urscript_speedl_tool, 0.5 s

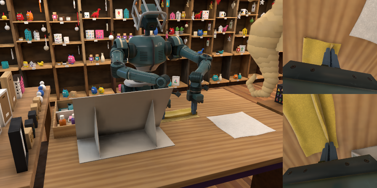R 113 537 1146, 0 100 1, 30 1 -95, 2. L 301 537 1211, 0 100 1, 30 1 -95, 2. Base. Camera 560, 0 33 94, 100 1 0

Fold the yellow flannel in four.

speedl(in_tool([0.000, 0.000, 0.000, 0.00, 0.00, 0.00]), a=5) # right
rq_move(215) # right
speedl(in_tool([0.000, 0.000, 0.000, 0.00, 0.00, 0.00]), a=5) # left
rq_move(215) # left
set_base([0.000, 0.000, 0.000])
